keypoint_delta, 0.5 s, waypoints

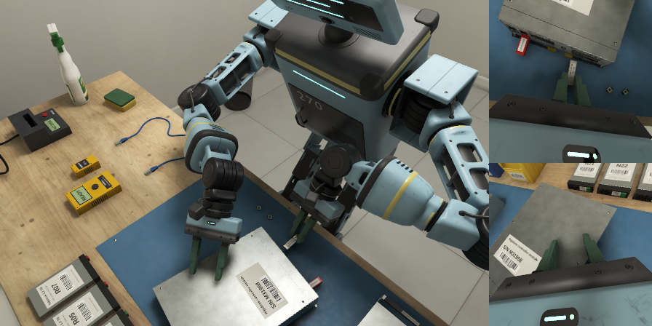R -84 711 362, -17 67 -72, -97 2 25, 46. L 125 726 462, -38 86 -33, -65 1 76, 12. Camera 765, 0 72 69, 100 0 0

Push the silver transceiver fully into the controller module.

R498511499502500502501500501 L499500499508500492492500510
